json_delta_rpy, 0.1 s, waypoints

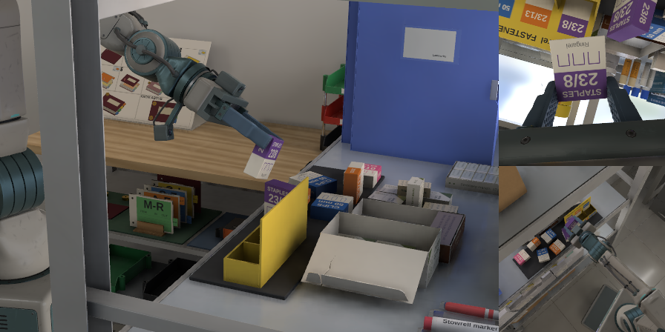R 543 -184 144, 83 -34 -45, 19 92 -34, 51. Base. Camera 662 -1321 498, -12 94 -33, 99 13 2

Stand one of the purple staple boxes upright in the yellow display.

{"arm": {"position": {"x": 9.8, "y": -16.4, "z": -10.0}, "rotation": {"roll": 1.5, "pitch": -6.4, "yaw": -0.4}, "grip": 0.41}, "base": {"forward": -0.5, "left": 0.0, "turn_left": 0.0}}
